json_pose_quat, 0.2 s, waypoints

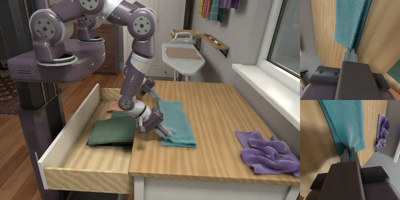R 455 -166 190, 73 4 -69, 68 3 73, 11. L 412 184 189, 72 -1 -70, -69 -7 -72, 3. Base. Camera 404 -870 680, -3 90 -43, 100 5 3
{"right": {"position": [0.455, -0.166, 0.190], "rotation": [0.271, 0.632, 0.666, 0.290], "gripper": 0.011}, "left": {"position": [0.412, 0.184, 0.189], "rotation": [0.263, -0.670, 0.631, -0.289], "gripper": 0.003}, "base": [0.000, 0.000, 0.000]}

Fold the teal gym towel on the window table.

{"right": {"position": [0.451, -0.166, 0.194], "gripper": 0.030}, "left": {"position": [0.410, 0.184, 0.192], "gripper": 0.023}}
